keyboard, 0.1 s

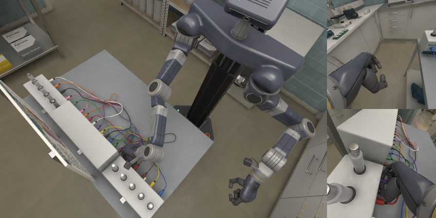R -86 936 201, -18 93 -33, -64 14 76, 1, tips 15 35 106, 19 57 108, 7 45 63, -10 43 56, -22 41 51. L 372 852 64, -42 91 6, 15 0 99, 10, tips 17 -29 106, 18 -65 108, 7 -44 74, -10 -41 66, -21 -39 60. Base. Camera 982, 9 88 47, 100 -10 0

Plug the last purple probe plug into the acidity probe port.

R> d2 w2 q2 x1
